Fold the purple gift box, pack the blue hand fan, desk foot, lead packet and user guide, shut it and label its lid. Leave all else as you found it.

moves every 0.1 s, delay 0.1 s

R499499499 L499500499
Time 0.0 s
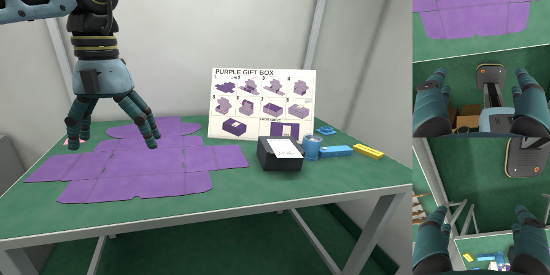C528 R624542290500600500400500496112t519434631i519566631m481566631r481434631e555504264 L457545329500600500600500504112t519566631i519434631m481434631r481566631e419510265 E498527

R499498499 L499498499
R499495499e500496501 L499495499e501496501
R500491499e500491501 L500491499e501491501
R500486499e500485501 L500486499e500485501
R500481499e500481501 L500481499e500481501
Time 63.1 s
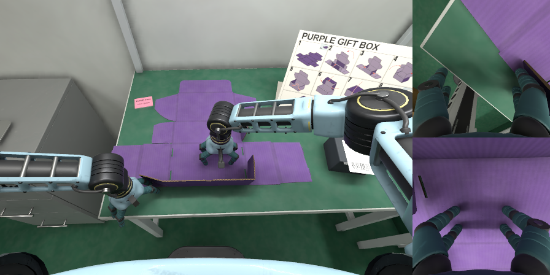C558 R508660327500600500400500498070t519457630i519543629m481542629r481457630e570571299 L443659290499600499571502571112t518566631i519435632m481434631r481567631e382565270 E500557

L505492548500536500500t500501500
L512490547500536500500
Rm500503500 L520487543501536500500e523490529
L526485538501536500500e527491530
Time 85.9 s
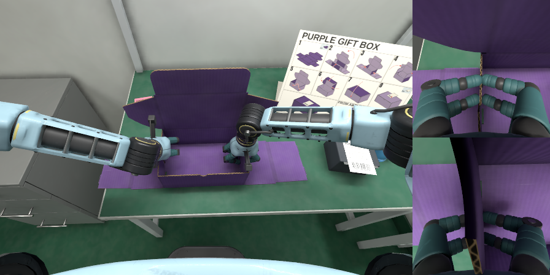C558 R526660326500600501400500497000t519494608i519508608m481507606r481494606e588573292 L462644330499580559600499503000t518508608i519493606m481490609r481509608e399558289 E500557

Li500490503m500495501r500505501
Li500496502m500499501
L500489493
L501469478500499500500i500501500e489483494
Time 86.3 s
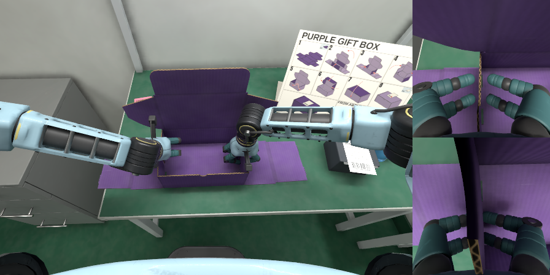C558 R526660326500600501400500497000t519494608i519508608m481507606r481494606e588573292 L462645330498581559600500503017t518516609i519483609m481483609r481516609e399558290 E500557

L498460471497493496500
L493467475492481491500
L487483485488471486500
L484495493486464483500
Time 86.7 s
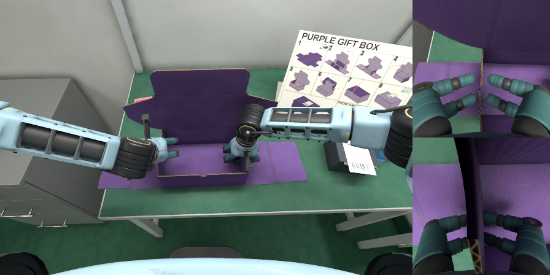C558 R526660326500600501400500497000t519494608i519508608m481507606r481494606e588573292 L461635323498582557599496510016t518516609i519484609m481484609r481516609e395554287 E500557

L482501496487461482500
L481504497488459483500e487504487
L481506497488459484500e488505487
L480508498489458485500e489503488
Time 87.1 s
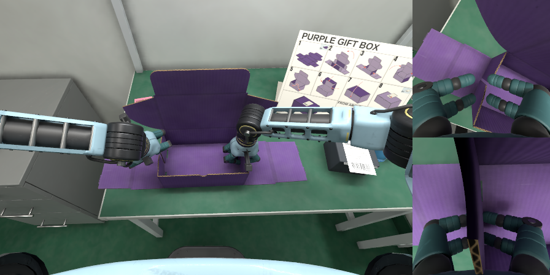C558 R526660326500600501400500497000t519494608i519508608m481507606r481494606e588573292 L456634320495590543587483547016t518516609i519484609m481484609r481516609e389555281 E500557

L479509498490458486500
L478509498491458487500
L477510498491458487500
L477511498492457487500
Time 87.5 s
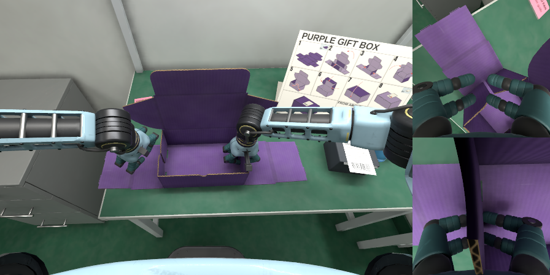C558 R526660326500600501400500497000t519494608i519508608m481507606r481494606e588573292 L448637319494596529550478584016t518516609i519484609m481484609r481516609e386557277 E500557

L477511499492457488500
L476512499492457488500
L475512500492457489500
L475512500493457489500
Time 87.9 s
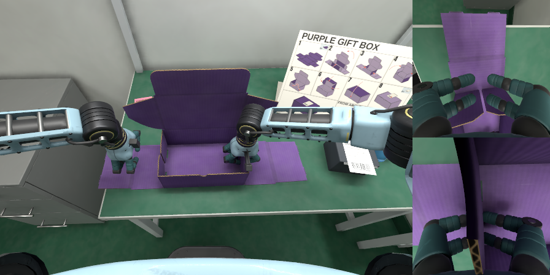C558 R527660326500600501400500497000t519494608i519508608m481507606r481494606e588573292 L441640318497599517500483599016t518516609i519484609m481484609r481516609e382559271 E500557

L475512500493457489500e490500483
L474512501492457488500
L473512502492457488500
L473512503491458488500
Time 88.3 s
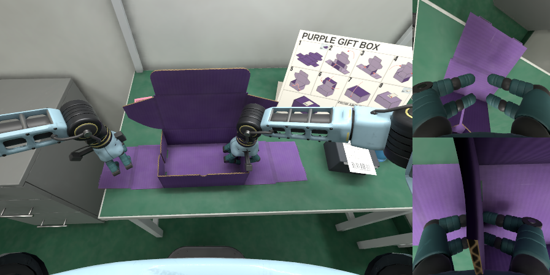C558 R527660326500600501400500497000t519494608i519508608m481507606r481494606e588573292 L431645318506600507445497584016t518516609i519484609m481484609r481516609e378560265 E500557

L473512503491458487500
L473512503490458487500
L472511503489458486500
L472511504488459485500
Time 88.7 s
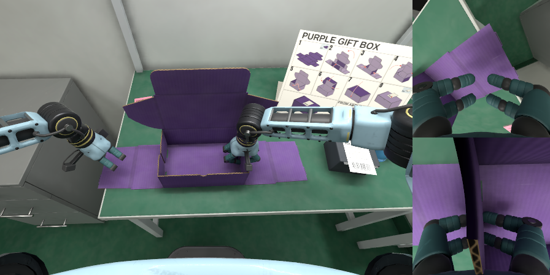C558 R527660326500600501400500497000t519494608i519508608m481507606r481494606e588573292 L422649319518598503413515547016t518516609i519484609m481484609r481516609e376560260 E500557

L475516504489465486500
L482524504492474489500
L489525502495484493500
hold
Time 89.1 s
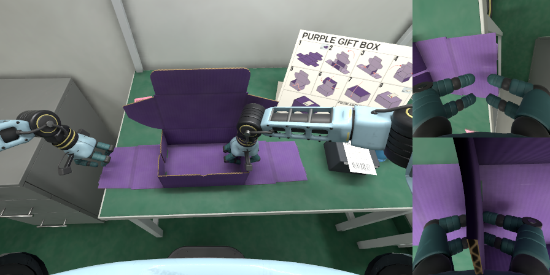C558 R527660326500600501400500497000t519494608i519508608m481507606r481494606e588573292 L413654320534594501406533504016t518516609i519484609m481484609r481516609e375562258 E500557

L499507500
hold
hold
hold
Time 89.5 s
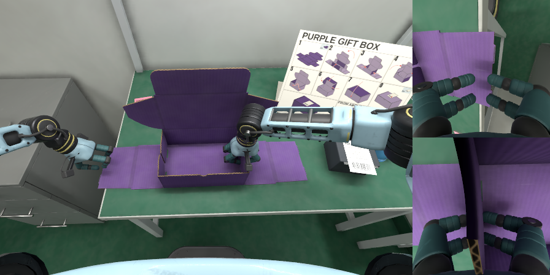C558 R527660326500600501400500497000t519494608i519508608m481507606r481494606e588573292 L412659320536593502407536497016t518516609i519484609m481484609r481516609e376564258 E500557

hold
hold
L501499500
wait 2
L501501498500499499500t500510502i500490502m500489502r500511502
L500504496500498498500t500511502i500489502
L500511496t500509502i500491502r500509502
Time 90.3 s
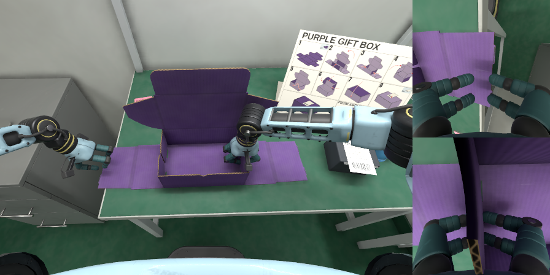C558 R527660326500600501400500497000t519494608i519508608m481507606r481494606e588573292 L412659320537593502407537497025t518521610i519480610m481480610r481520610e376564258 E500557

L501518497500499498500
L505520499
L508517500500500499500
L511510500e504503508
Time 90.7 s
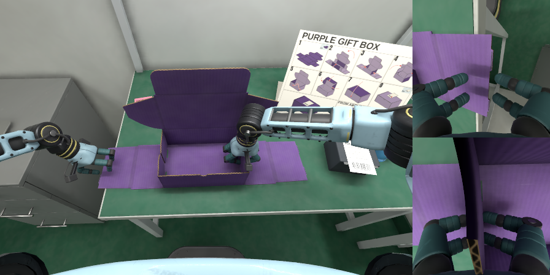C558 R527660326500600501400500497000t519494608i519508608m481507606r481494606e588573292 L413664319539592502408539496037t518527611i519474611m481473611r481526611e377566259 E500557

L513503500e503499507
L512494501
L510488500
L511487500500500502500
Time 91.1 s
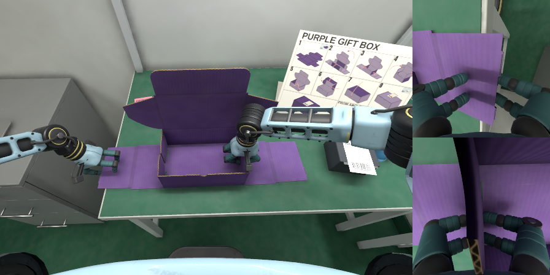C558 R527660326500600501400500497000t519494608i519508608m481507606r481494606e588573292 L416665319539592502408539496037t518527611i519473611m481473611r481527611e378566261 E500557

L512489500500500503500
L510493500499500503500
hold
hold
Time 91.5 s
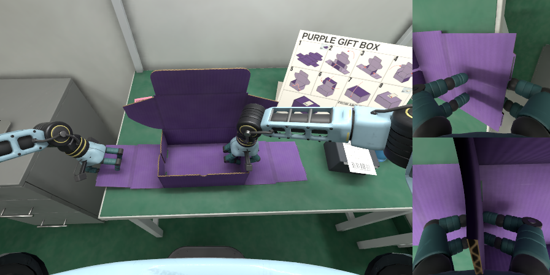C558 R527660326500600501400500497000t519494608i519508608m481507606r481494606e588573292 L419662319536593502407536495037t518527611i519473611m481473611r481527611e377565261 E500557

hold
L512493501500500502500t500497498i500503498m500503498
R503508498 L522485501500500504500
L524477501t500501500m500503498
R504508498 L519474500500500503500t500502501i500503499m500504499
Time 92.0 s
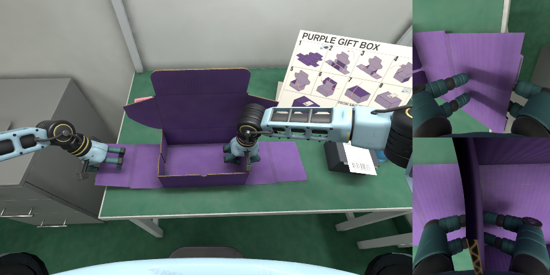C558 R527660326500600501400500497000t519494608i519508608m481507606r481494606e588573292 L422660319535594502406535495034t518525610i519475610m481475610r481527611e378564262 E500557

L514474500500500502500i500504500m500505500
R504508498 L513476500500500502500i500505500m500505500
L513481501500500503500i500505500m500505500
R504508498 L513485501500500503500i500505500m500505500
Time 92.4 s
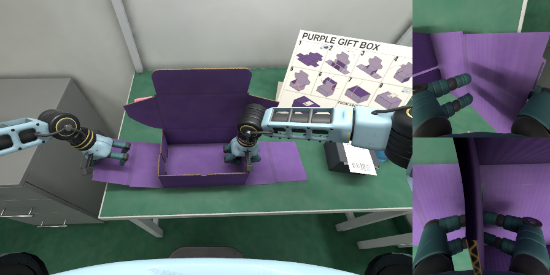C558 R527660326500600501400500497000t519494608i519508608m481507606r481494606e588573292 L427652319532595502405532495031t518526611i519479609m481480609r481527611e377561261 E500557

L512489501500500503500i500505500m500505500
L510491500500500503500i500505500m500505500
L509493500500501503500i500505500m500505500
L508494500499501503500i500505500m500505500
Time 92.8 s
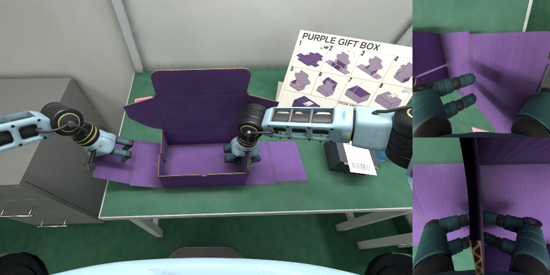C558 R527660326500600501400500497000t519494608i519508608m481507606r481494606e589573292 L430648320529596502404529495027t518527611i519484609m481485609r481527611e377560262 E500557

L508495500499501503500i500505500m500505500
L509493500499500503500i500505500m500505500
L513486500500500505500i500505500m500505500
L519478501500500507500i500505500m500505500
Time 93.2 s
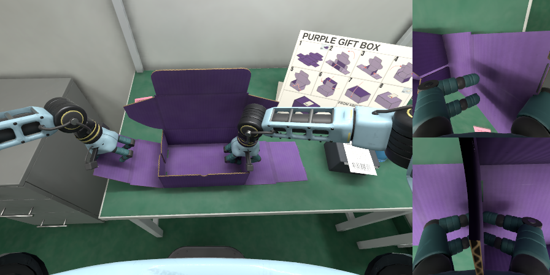C558 R528660326500600501400501497000t519494608i519508608m481507606r481494606e589573292 L432645320525597501403525495021t518527611i519490609m481491609r481528612e378560263 E500557

L528470501500500509500t500498499i500501499m500501499r500497499
L537465501499500510500t500495498i500503496m500503497r500493497
L546464501499500511500t500493497i500505495m500505495r500490496e522487536
L553467502499500512500r500491496
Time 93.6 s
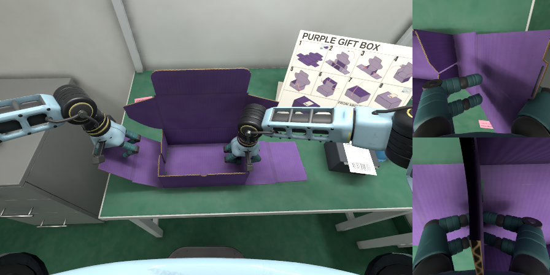C558 R527660326500600501400500497000t519494608i519508608m481507606r481494606e589573292 L439637320516599502401516495015t518526611i519494608m481495608r481526611e380558268 E500557

L558473502499500511500t500494496i500508497m500508497r500492495
L558480502499500510500i500507498m500507498r500494495
L547489501m500505499
Lt500496498i500503500
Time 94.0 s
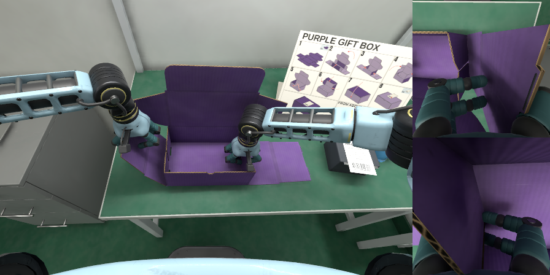C558 R528660326501600501400501497000t519493609i519508609m481507606r481492607e589573292 L455626321503600501400503495003t518521608i519502604m481502604r481521608e391554282 E500557

Lm500501501
R499506499
hold
L511505500
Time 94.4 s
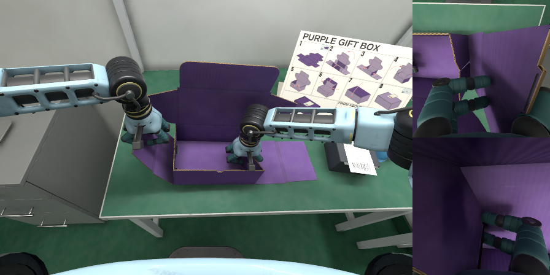C558 R529660326500600501400500497000t519492610i519507608m481506606r481491609e590573292 L461624322502600500400502495001t518522608i519505604m481505604r481522608e395553286 E500557

L499498499500501492500t500497499r500496498
L478485498500501473500t500499500r500499500
L451475497501501459500t500502500i500498500m500498500r500502500
L416478497502500464500t500504501i500495500m500495500r500504501
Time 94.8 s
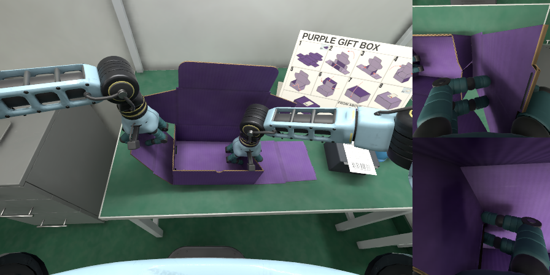C558 R528660325500600500400500497000t519492609i519507608m481507607r481491608e589573291 L459623321513599500401513495000t518521608i519505604m481505605r481522608e389554281 E500557

L393492496503499478500t500509507i500484502m500484502r500510507
L391511496502499490500t500512510i500474506m500474506r500512510
L403528496t500505504i500475506m500475505r500507505
L425550496500500498500t500497497m500482503r500498498
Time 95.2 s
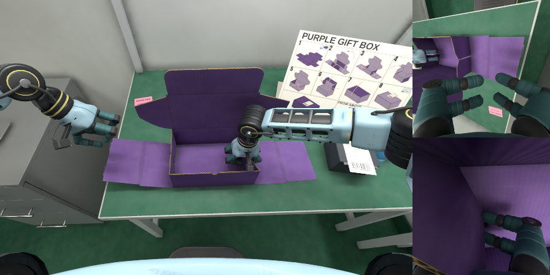C558 R528661325501600501400501497000t519493609i519508609m481506607r481491609e589573292 L430618320544590502411545496023t519530615i519491607m481491607r481530614e373555251 E500557

L448569497500500498500t500494495i500491502m500491502r500494495
L475579498m500496501
L500576499i500498501m500498501e508516527
L525560499
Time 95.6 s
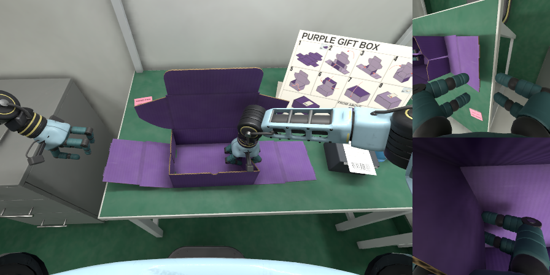C558 R528661325501600501400501497000t519493609i519508609m481507608r481491609e588573292 L409638319548588502413548496037t519527612i519475611m481474611r481528612e372558249 E500557

L542540500
L553515501i500499500
Rt500506496i500492494m500494495r500508495 L558494502
L559477502
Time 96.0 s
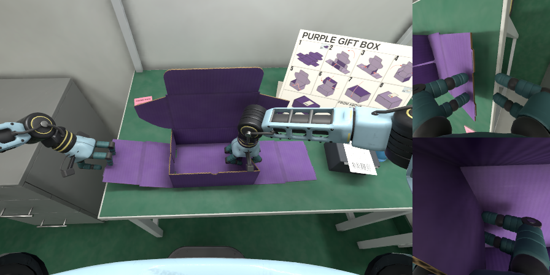C558 R528660325501600501400501497000t519493609i519508609m481507608r481491609e588573292 L420653319548588502412548496037t519527612i519474611m481474611r481527611e375562257 E500557

L557468501
L554465501
L551466501500500500500
L550470501500500501500
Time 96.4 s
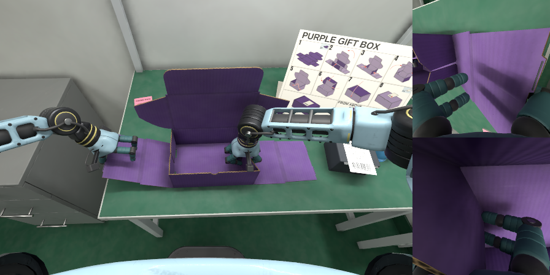C558 R528661325501600501400501497000t519493609i519507609m481506607r481491609e588573292 L439644320547588503412547496038t519527612i519473611m481474611r481527611e377561262 E500557

L550478501
L545485501500500502500t500499499e515496526
L539494501500500502500e516497526
L533504501
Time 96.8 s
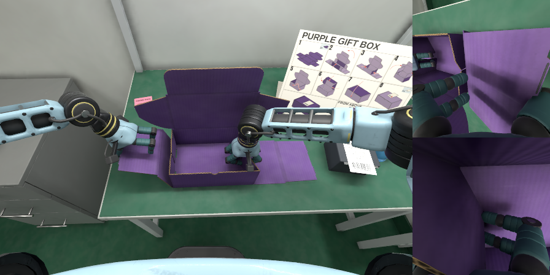C558 R528661325501600501400501497000t519493609i519507609m481506607r481491609e588573292 L454635321545589503411545496038t518527611i519473611m481474611r481527611e380559268 E500557

L527513501500500501500
L524518500499500506500
L522522499499500513500
Ri500493495m500495497r500509494 L518522499498501525500
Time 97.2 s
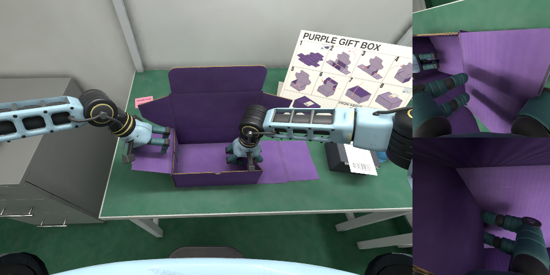C558 R529661325501600501400501497000t519492610i519507608m481506607r481490609e590573292 L463638321542591503410543495037t518527611i519473611m481474611r481527611e386559275 E500557

L514525500498500532500
Rt500509495m500497499r500505497 L509541499498500534500t500500501
R503501502m500497499r500504498 L503501502500500496500t501500500r500499499
Lt500499500r500498499
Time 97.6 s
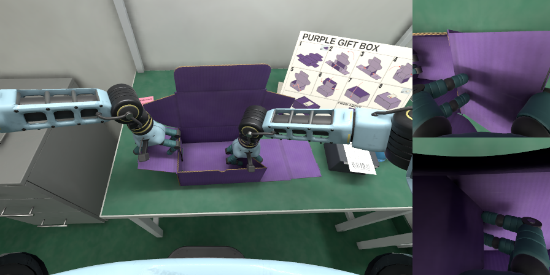C558 R529661326501600501400501496001t519490610i519508609m481504606r481495607e590574294 L465640324519598501402519494037t519527611i519474610m481474610r481528612e396558288 E500557

Lt500499499
L500496502501500489500i500498502
Lt500499499r500498498
R501502501 L498492502i500498502m500499501r500499499
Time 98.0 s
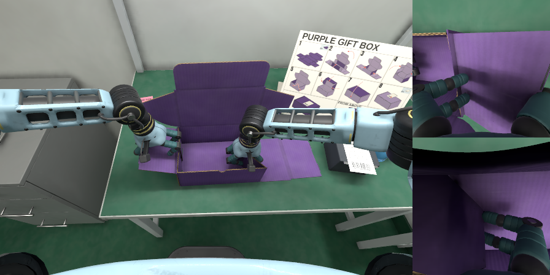C558 R529661325501600501400501496001t519491610i519508609m481505607r481494608e590573292 L465640322523597501403523495036t519527611i519474610m481474611r481527611e393558285 E500557

R499502499500500500500 L492485499500499501500t500500501
R499503499 L490478498t500500501i500501500
L494472498500499500500i500501500
L503470499500500497500
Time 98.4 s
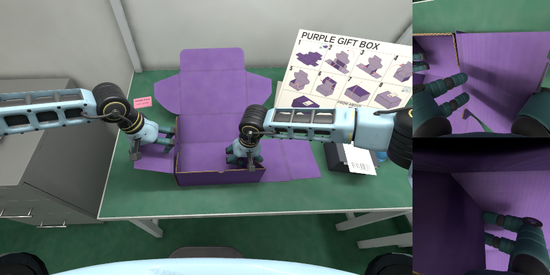C558 R528661325501600500400501496001t519491610i519508609m481505607r481495608e588573291 L462635321529596502405529494038t519527611i519473612m481473611r481526611e387557278 E500557

L512469500500500495500
L520470501500500495500t500501500r500500501
L527473502500500496500e508490511
L533477502500500496500e515491516
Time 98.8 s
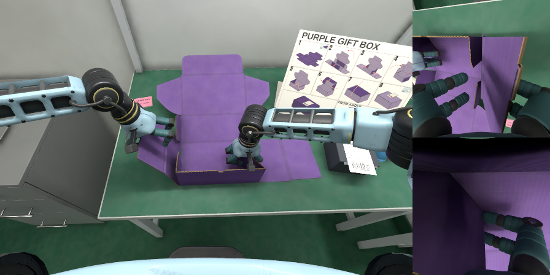C558 R528661325501600500400501496000t519491610i519508608m481505608r481494608e588573291 L464625322533594502406533494037t519527612i519473612m481473611r481526611e386554278 E500557

L538481502500500495500
L540487502501500495500
L542494502501500495500
L541501502501500496500
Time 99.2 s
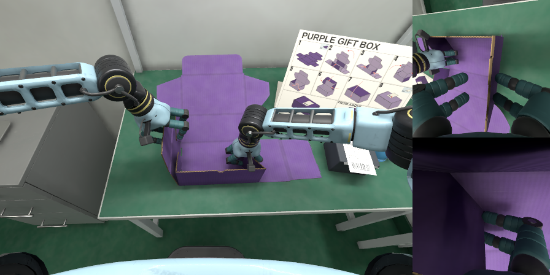C558 R528661325501600500400501496000t519491610i519508608m481505608r481494608e588573291 L476618323537593502408538494038t519527612i519473612m481473611r481527612e391552283 E500557

L538507501500500496500
L533512501
L529516501t500499500
L522516500
